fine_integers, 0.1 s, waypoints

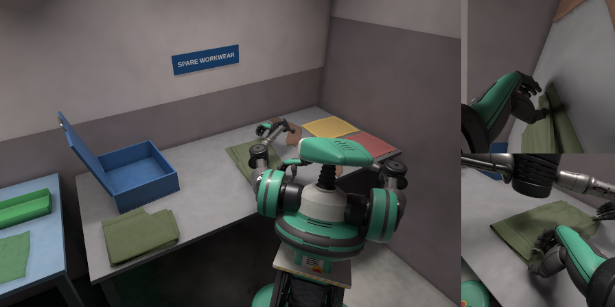R 408 207 34, -31 22 -92, 37 92 10, 45, tips 15 17 124, 21 77 125, 4 77 125, -12 77 122, -27 79 109. L 780 430 32, -10 53 -84, -82 -53 -23, 40, tips 15 -19 124, 21 -74 125, 4 -75 125, -13 -75 122, -27 -76 109. Base. Camera -825 -4 1003, 77 32 -55, 35 -94 -4
40835,20687,3403,-5036,-27287,-2370,4519,1510,1676,12432,2127,7696,12526,391,7693,12527,-1215,7706,12166,-2735,7940,10890,77997,42979,3224,-23679,11935,4715,4012,1486,-1933,12417,2113,-7433,12514,422,-7457,12522,-1269,-7513,12172,-2744,-7648,10914,0,0,0

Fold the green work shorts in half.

40896,20506,3395,-4955,-27390,-2394,4543,1496,1666,12437,2131,7689,12528,439,7790,12543,-1210,7700,12170,-2719,7987,10953,78072,42816,3221,-23693,12032,4617,4004,1451,-1890,12424,2139,-7517,12584,450,-7496,12536,-1274,-7520,12168,-2826,-7662,10985,-42,44,4
